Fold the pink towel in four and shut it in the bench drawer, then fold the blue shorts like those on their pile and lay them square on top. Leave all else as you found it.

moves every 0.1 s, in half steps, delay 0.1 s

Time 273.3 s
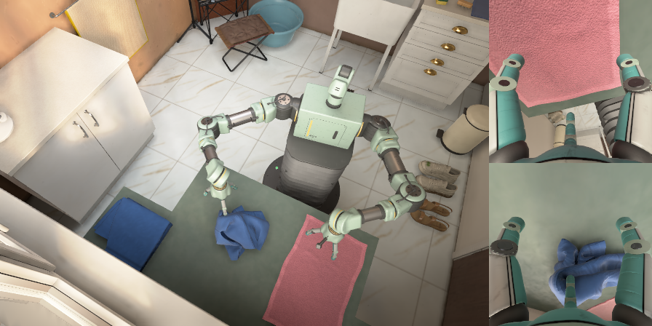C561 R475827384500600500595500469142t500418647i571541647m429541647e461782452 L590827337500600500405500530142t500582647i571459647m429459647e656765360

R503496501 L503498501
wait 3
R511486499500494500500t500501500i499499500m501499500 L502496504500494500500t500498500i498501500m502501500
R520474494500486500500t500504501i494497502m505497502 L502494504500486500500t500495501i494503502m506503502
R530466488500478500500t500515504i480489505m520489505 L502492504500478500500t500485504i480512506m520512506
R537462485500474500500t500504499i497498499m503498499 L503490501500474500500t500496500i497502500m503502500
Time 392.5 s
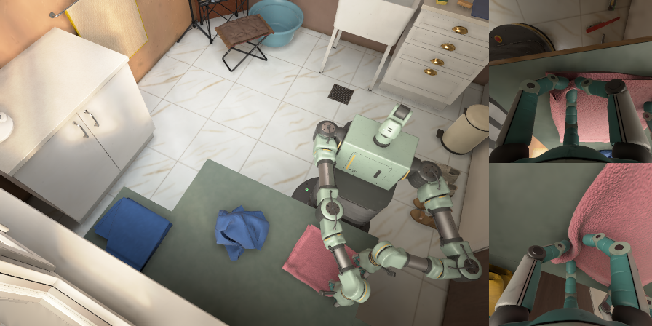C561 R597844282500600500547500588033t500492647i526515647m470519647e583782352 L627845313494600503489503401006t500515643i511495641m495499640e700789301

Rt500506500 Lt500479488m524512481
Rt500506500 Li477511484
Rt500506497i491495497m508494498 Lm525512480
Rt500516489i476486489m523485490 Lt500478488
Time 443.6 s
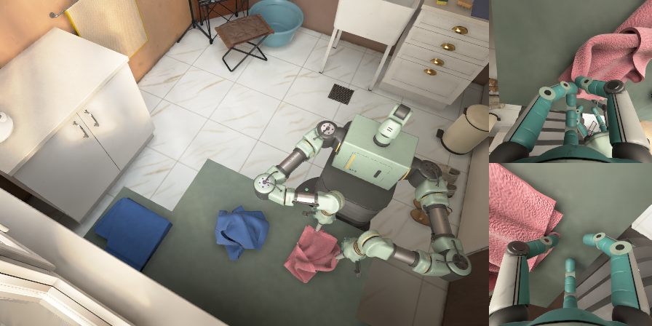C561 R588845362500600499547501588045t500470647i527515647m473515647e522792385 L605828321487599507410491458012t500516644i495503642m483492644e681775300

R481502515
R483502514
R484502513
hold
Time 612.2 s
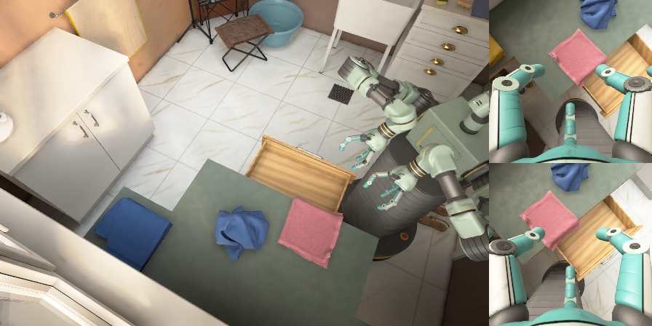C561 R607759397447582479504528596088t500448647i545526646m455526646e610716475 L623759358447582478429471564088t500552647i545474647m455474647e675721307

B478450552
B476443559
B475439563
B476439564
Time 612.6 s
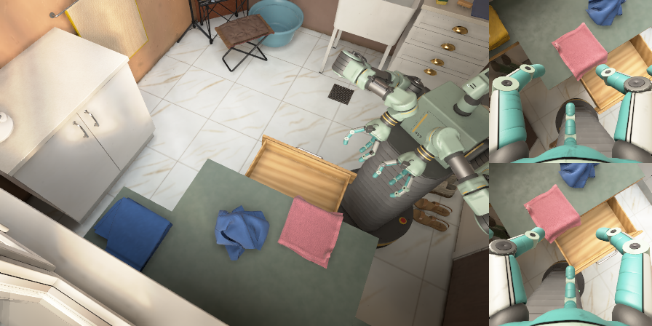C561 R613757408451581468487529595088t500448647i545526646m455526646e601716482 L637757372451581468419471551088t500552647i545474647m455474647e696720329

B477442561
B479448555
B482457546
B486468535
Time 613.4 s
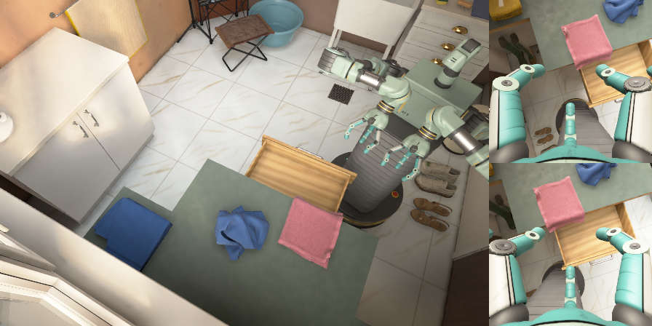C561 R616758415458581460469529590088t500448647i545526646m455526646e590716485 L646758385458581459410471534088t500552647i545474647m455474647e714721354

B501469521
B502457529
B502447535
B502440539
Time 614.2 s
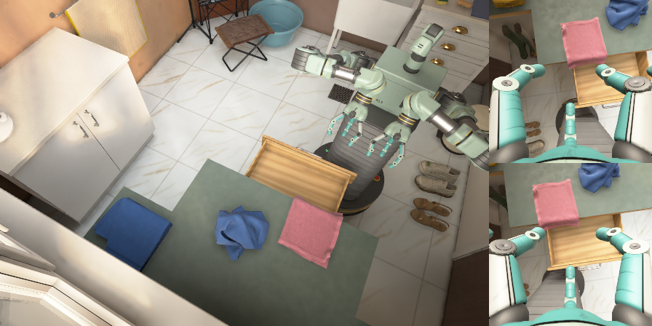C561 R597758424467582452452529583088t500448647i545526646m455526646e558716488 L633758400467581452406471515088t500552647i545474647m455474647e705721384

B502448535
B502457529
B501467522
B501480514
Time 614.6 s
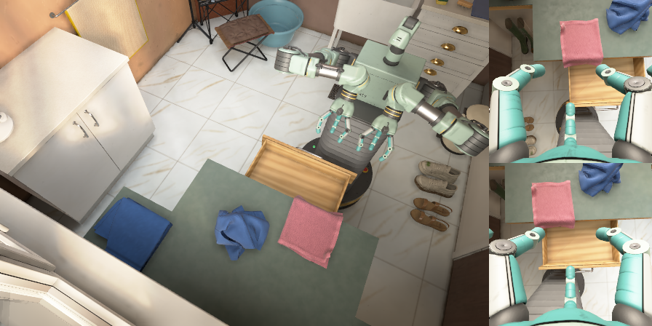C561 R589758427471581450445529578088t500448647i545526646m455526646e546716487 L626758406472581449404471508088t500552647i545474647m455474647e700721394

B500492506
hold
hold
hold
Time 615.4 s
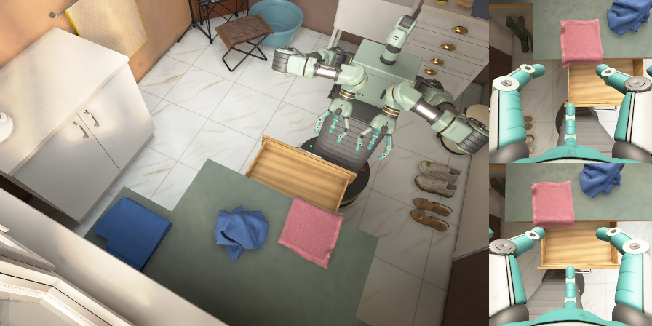C561 R588758427472581449444529578088t500448647i545526646m455526646e542716487 L625758406472581449404471506088t500552647i545474647m455474647e699721397

hold
hold
R503504503 L503504503
R500512503e499518498 L500512503e499518498
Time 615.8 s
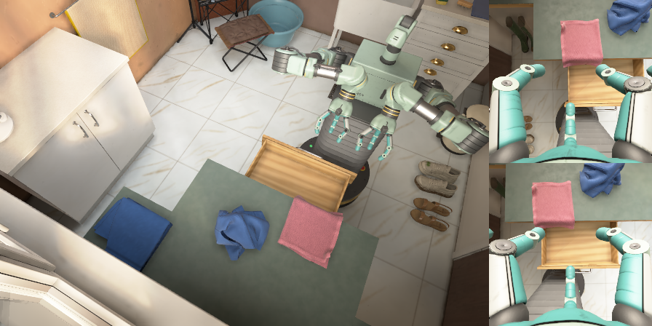C561 R588758427472581449444529578088t500448647i545526646m455526646e542716487 L626758406472581449404471506088t500552647i545474647m455474647e699721397

R500526503e499532498 L500526503e499532498
R501538502e500546500 L501538502e500546500
R501550502e500556500 L501550502e500556500
R501558502e499562498 L501558502e500564497
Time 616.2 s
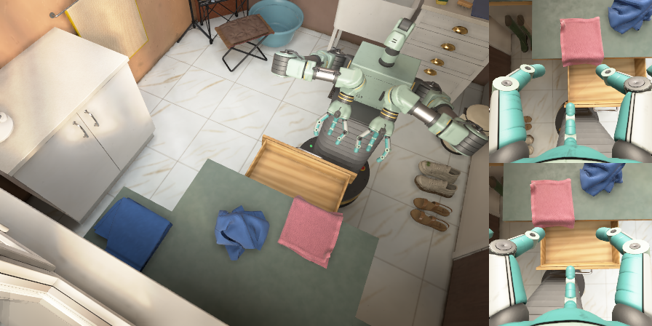C561 R588763427472582449444529578088t500448647i545526646m455526646e542720487 L626763406472581449404471506088t500552647i545474647m455474647e698724397

R501566502e497566497 L501566502e499568496
R501562502e497564497 L501562502e499564496
R501558502e497562497 L501558502e500560497
R503550503e499558498 L501550502e500556500
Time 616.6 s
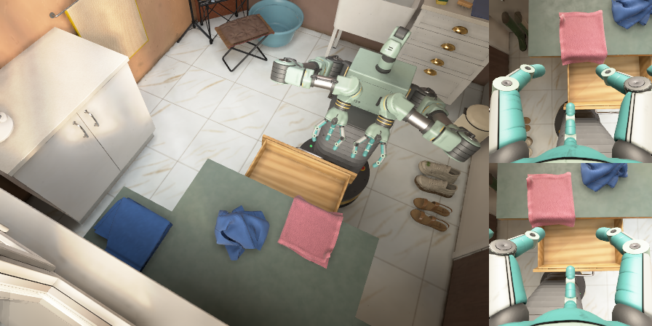C561 R588773427472581449444529577088t500448647i545526646m455526646e542729486 L626773406472581449404471506088t500552647i545474647m455474647e698734397

R503550503e499558498 L503550503e500558500
R503552503e499558498 L503552503e499560498
R501552502e499558498 L503552503e499558498
R501550502e499556498 L501550502e499556498
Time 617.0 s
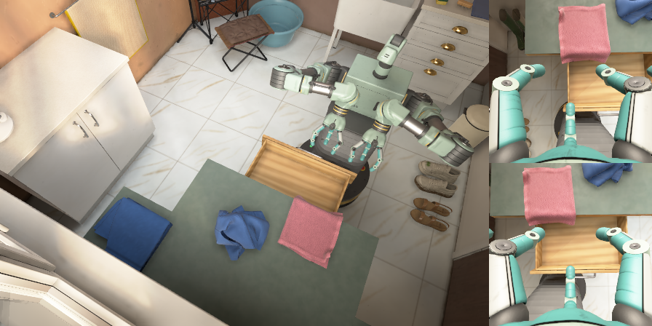C561 R588783427472581449444529577088t500448647i545526646m455526646e542740486 L626783406472581449404471506088t500552647i545474647m455474647e698745397

R501548502e499556498 L501548502e500554500
R501550502e499556498 L501550502e500556500
R501550502e500556500 L501550502e500556500
R501554502e500558500 L501552502e499558498
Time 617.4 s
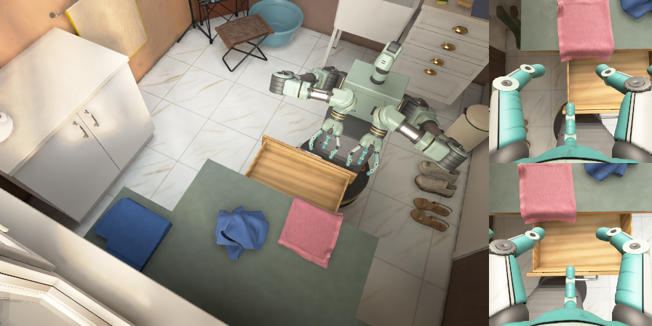C561 R588790427472581449444529577088t500448647i545526646m455526646e542747486 L626790406472581449404471506088t500552647i545474647m455474647e699751397

R500554503e499558498 L501552502e499560498
R500552503e499558498 L500550503e499556498
R500550503e499556498 L500550503e499556498
R503548503e500556500 L500550503e500554500
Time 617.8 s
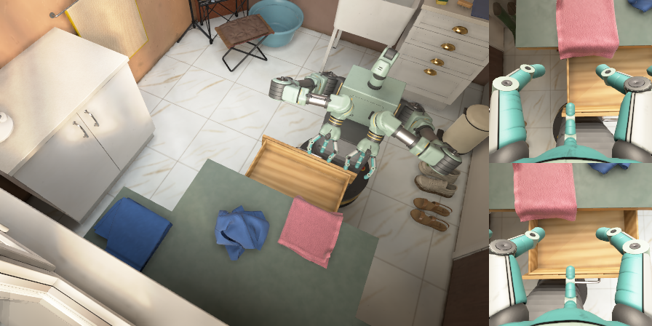C561 R588799427472581449444529578088t500448647i545526646m455526646e542756486 L626799406472581449404471506088t500552647i545474647m455474647e698760397

R503552503e500558500 L501554502e500560500
R503556503e499562498 L501556502e502562499
R501556502e499562498 L501556502e500562497
R501554502e499560498 L501552502e500560497
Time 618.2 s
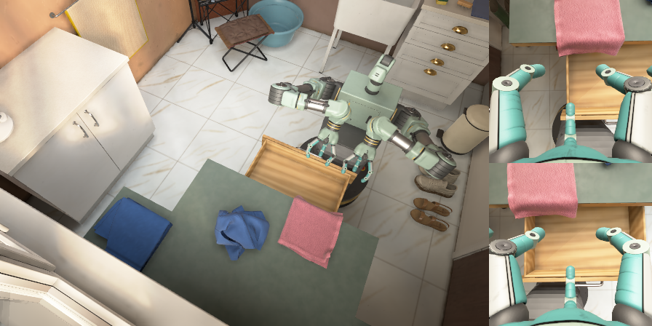C561 R588809427472581449444529578088t500448647i545526646m455526646e542767486 L626809406472581449404471506088t500552647i545474647m455474647e698771397

R501546502e500554500 L501546502e500554500
R501536502e501546502 L501536502e501546502
R501520502e501532502 L501522502e501532502
R501508502
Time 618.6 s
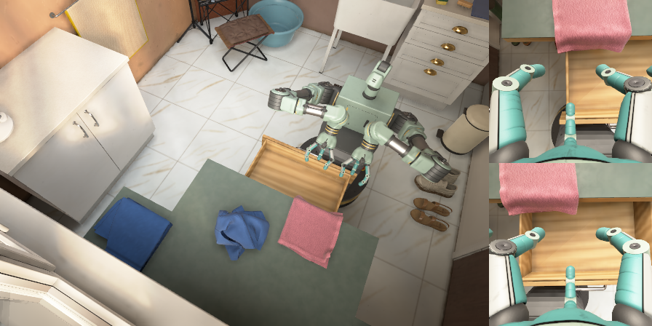C561 R588816427472582449444529578088t500448647i545526646m455526646e542774487 L626816406472581449404471506088t500552647i545474647m455474647e699779397

hold
hold
hold
R493504501498496501500 L506504495498504501500
R485506497497490500500 L510506487498510501500t500499500i499501500m501501500
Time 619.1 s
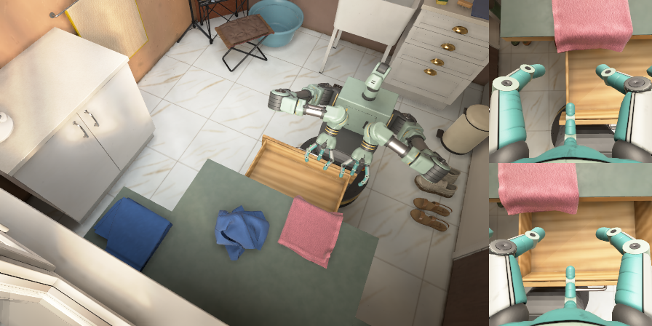C561 R588816427472581449443529577088t500448647i545526646m455526646e542775487 L626816406472581449405471507088t500552647i545474647m455474647e699779397

R475510495496484501500 L515508477497514503500i499500500
R471512493494482499500 L516510472495518504500
R468514493493478501500 L516512469497520505500
R467514491493478501500 L516514466497524505500i499501500
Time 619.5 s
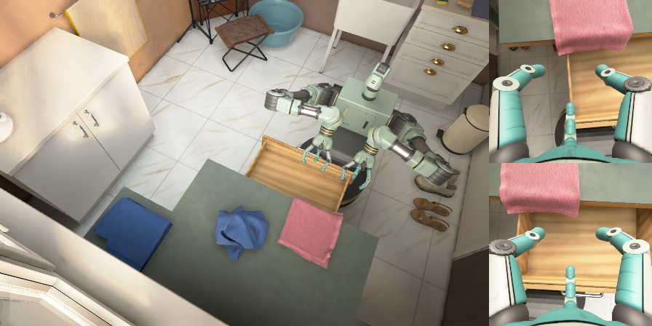C561 R584818425477580445436531571088t500448647i545526646m455526646e537780491 L628818402466580450406470516087t500551647i544474647m456475647e706784395

R464516488493476501500 L515516462497524505500t500496500i495503500m506503500
R463518486493474501500 L514518460495526507500t500498500i498501500m502501500
R463520484493472501500 L514520460495528507500t500494499i493504499m507504499
R463522484491470502500 L513522459495528507500t500499500i499501500m501501500
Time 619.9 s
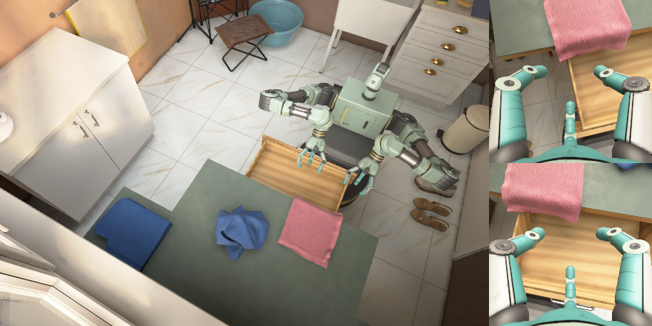C561 R578821423485578439427533560088t500448647i545526646m455526646e530788497 L630821395456577454410467529079t500548647i541476647m460477646e716793393

R464522481491470502500 L511524457494530505500i501500500m499499500
R465524479491470502500 L509524457492530506500t500501500i502499500m498499500
R465526477490468500500 L506526457494530508500
R467526473490468500500t500501500i498499500m502499500 L504526458494532508500t500499500i498501500m501501500
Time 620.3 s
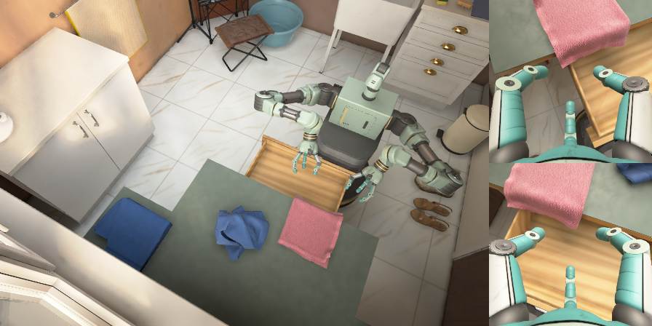C561 R573825419495575434418535545088t500448647i545526646m455526646e525797504 L631825389447574460418465545079t500547647i541477646m459477646e726802393

R469528471490468500500i499500500m501500500 L501526458494532508500i499500500m500500501
R470528470490468500500 L497528458494532508500
R472530469490468500500 L494528458494532508500t500496500i495503500m505503500
R473528467490468500500 L491530461495532507500t500498500i499501500m502501500
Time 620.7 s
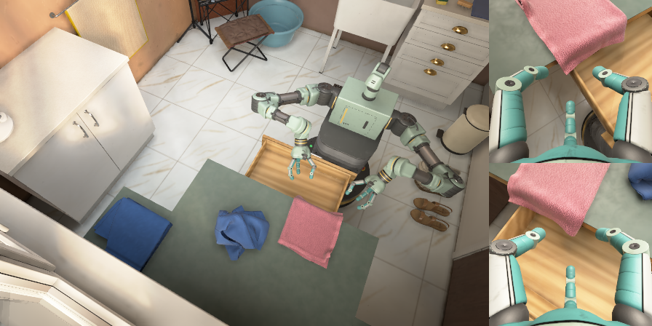C561 R568829415506572430412536530086t500449647i544526646m456526646e523804508 L630829383438571467427464558077t500546647i540477647m459477647e731809393

R476528468490470500500 L490530462495530507500t500495499i494504499m506503499
R478528466490472500500 L487530465495526507500t500500499i501500500m499500500
R481530467492476499500 L485530466496524508500t500501500
R484530464493478498500 L482530468498520507500t500501500m498499500
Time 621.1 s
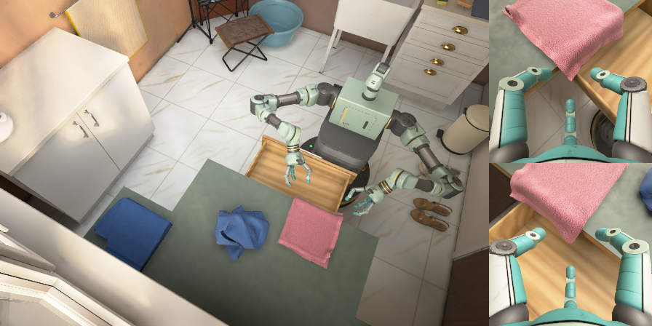C561 R565834409517568429408537513086t500449647i544526646m456526646e522811510 L628834377431568476439463570069t500543646i536479646m463479647e735816394

R488530463494480499500 L480530470498518507500i501499500
R491528464494482499500 L479528471498518504500t500499500
R494526464494484499500 L478528474498516504500
R495526465496484498500 L478526474498516504500
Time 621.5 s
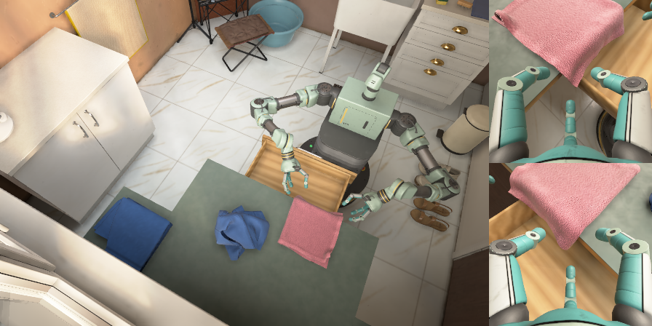C561 R563840402526565429407538500086t500449647i544526646m456526646e522817508 L624840371426566484449462577072t500543646i538478646m462478647e733822394

R498524466496486498500 L479526478499514506500
R497524468496488498500 L479524478499512506500i499500500m501500500
R500520472496488498500 L480522482498512504500t500496500i495503499m506503499
R501518476496490498500 L483518485498510504500t500500501i499501500m501500500
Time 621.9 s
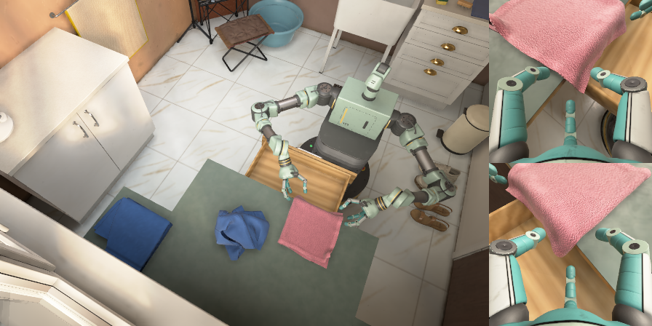C561 R562844397532564430408539493086t500449647i544526646m456526646e523819505 L621844368424564489455461581071t500543646i538478646m462478647e731825394

R500512484 L488512492
Lt500502500
hold
hold
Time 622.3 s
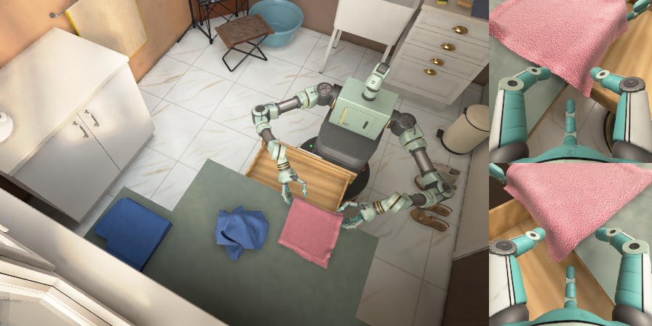C561 R562846394535563430409539489086t500449647i544526646m456526646e524822503 L619846366423563491459461582070t500543647i537479646m463478647e729827393

hold
R503498497 L494498502
R508498494 L487498503
R513500487 L480498504
R516500485 L475498505
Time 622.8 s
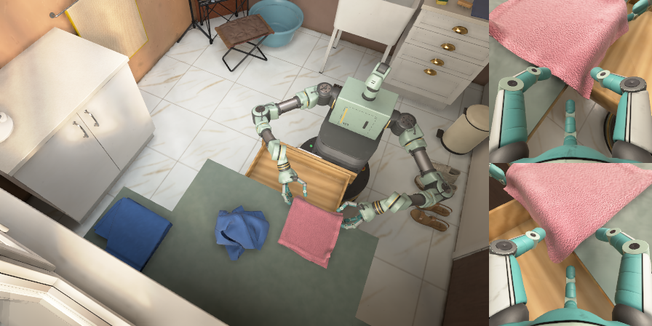C561 R563846394535563430409539490086t500449647i544526646m456526646e524822502 L618846366423563491459461582070t500543646i537479646m463478647e728827393

R517500483 L472498507
R523498484 L470498511
R524498485 L472496513
R527496486 L471496516
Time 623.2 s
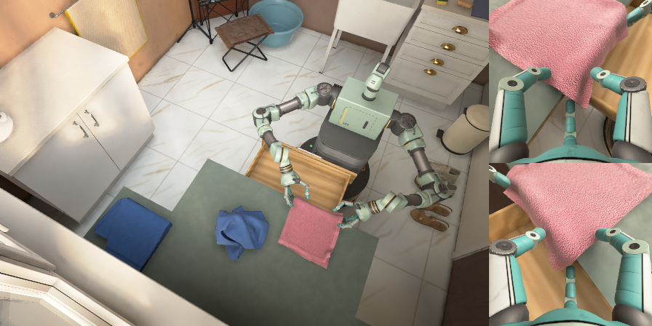C561 R566846391535563430409539489086t500449647i544526646m456526646e525822499 L613846367423563491459461582070t500543646i537479646m463478647e725827392

R528496487 L474496516
R528496487 L476496515
R525496490 L479494512
R521496491 L483494511
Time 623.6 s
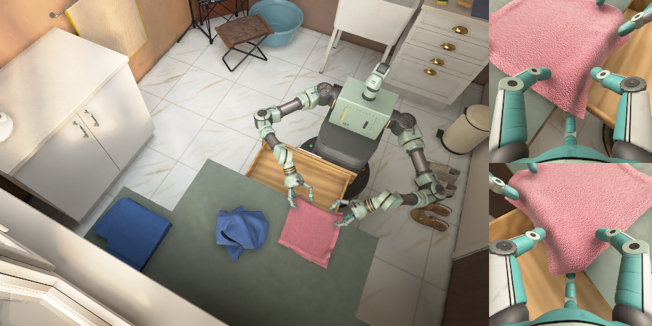C561 R570846388535563430409539490086t500449647i544526646m456526646e527822495 L609846369423563491459461582070t500543646i537479646m463478647e720827391

R516496495 L489494509
hold
L498496504
hold
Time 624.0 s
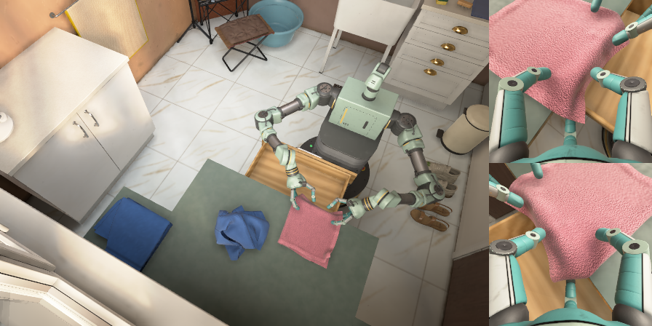C561 R572846387535563430409539490086t500449647i544526646m456526646e528822493 L607846370423563491459461582070t500543646i537479646m463478647e719827391

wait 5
R501496504t500503500i497498500m503498500 L503498503t500498500i497502500m503502500
R502496509t500510499i488492499m512493499 L504496505t500491499i489506498m511507498
R503496510t500505500i496497500m504497500 L508496506t500498500i498501500m502502500
R502494512t500506500i493496500m507496500 L508496506t500489498i487507497m513508497
R502494512t500515497i483490496m517490496 L508496506t500498501i501499501m499499501
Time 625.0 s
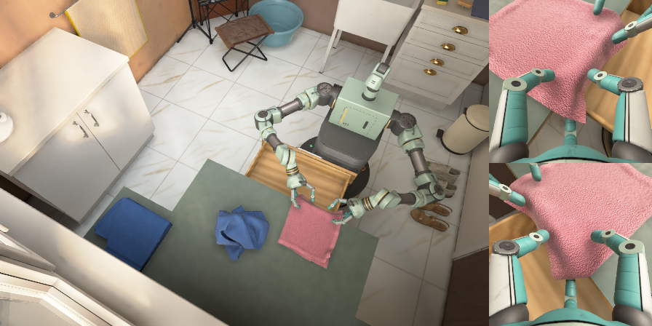C561 R572846388535563430409539490070t500456646i537521646m463522646e528822494 L607846370423563491459461582057t500538646i530483646m469482646e719827391

R502496512t500503500i496498500m504498500 L508496506t500494499i493504499m507504499
R502496512t500512498i486492497m514492497 L508496506t500500501i503498502m497498502
R502496512t500497502i503502502m497502502 L506496508t500498501i500500501m500500501
R502496512t500499501i504502502m496502502 L506496508t500496499i496502499m504502499
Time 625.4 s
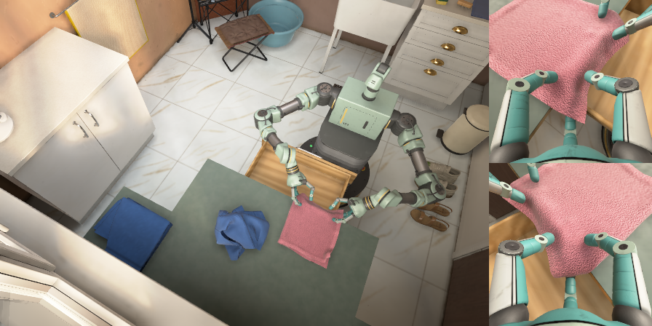C561 R572846390535563430409539490051t500464646i528516645m472516645e527821495 L609845371423563491459461582047t500533646i526485646m473485646e721827391

R502494512t500498501i503502502m497502502 L506496508t500498500i498501500m502501500
R502496512t500502501i501501501m499500501 L508496506t500495498i494503498m506504498
R502494512t500504500i497498500m503498500 L508496506t500489497i487508495m513508495
R502496512t500501500i499499500m501499500 L507496505t500500501i500501500m501501500
